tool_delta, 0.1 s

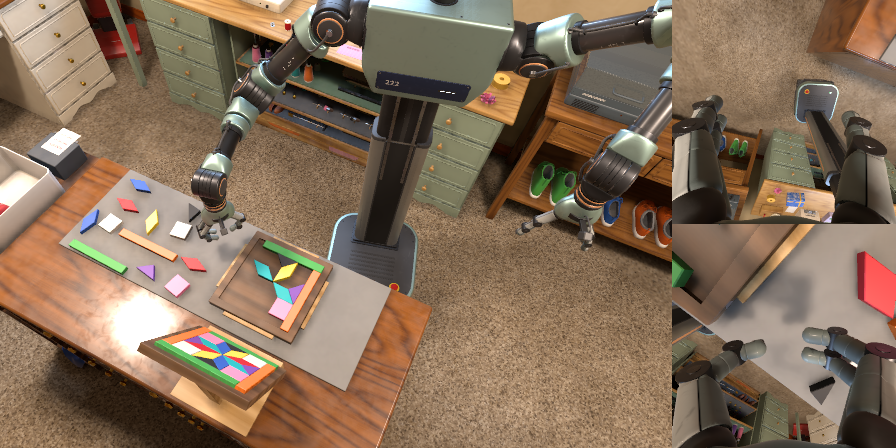R -267 1127 677, 0 100 0, -91 0 -42, 35, tips 0 -27 130, 12 26 131, -12 25 131. L 559 857 532, 0 100 0, -98 0 18, 126, tips 0 75 145, 12 -74 147, -12 -74 147. Base. Camera 2084, 5 84 54, 100 -6 0

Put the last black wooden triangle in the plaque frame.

R440528500500500513500t500500500i500500500m500501500 L500499500 B500500500
